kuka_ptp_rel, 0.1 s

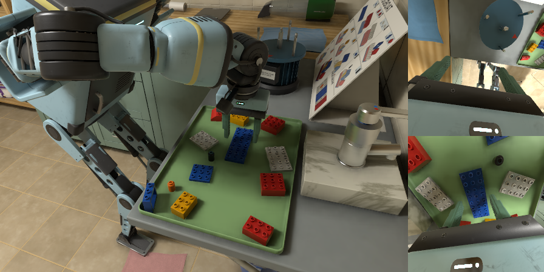R joints 140 24 -117 86 111 -74 139, 564 -136 42, 0 1 -100, -100 -9 0, 60. L joints 159 47 -99 88 -62 111 -135, 483 294 301, 0 0 -100, 0 -100 0, 110. Torso joints 377. Camera 717 -649 475, -34 69 -63, 91 40 -5

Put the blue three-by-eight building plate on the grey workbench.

R: PTP_REL {A1 -0.62, A2 -0.07, A3 -0.15, A4 0.14, A5 -0.53, A6 0.56, A7 0.30}
